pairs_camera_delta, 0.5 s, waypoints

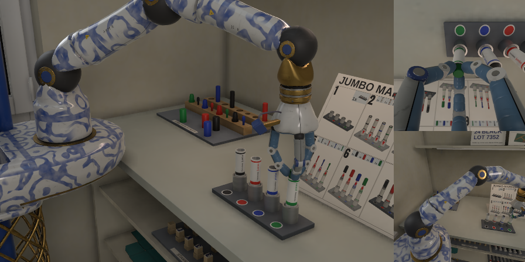R 195 80 938, 5 94 35, -4 -35 94, 11, tips 0 -14 146, 11 6 146, -12 7 146. Base. Camera 522, -1 -94 -34

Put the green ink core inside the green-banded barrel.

position x=+0 y=+0 z=+1 grip=+4 thumb thumb_x=+0 thumb_y=-3 thumb_z=+0 index index_x=+2 index_y=+2 index_z=+0 middle middle_x=-1 middle_y=+0 middle_z=+0 | base forward=+0 left=+0 turn_left=+0.0
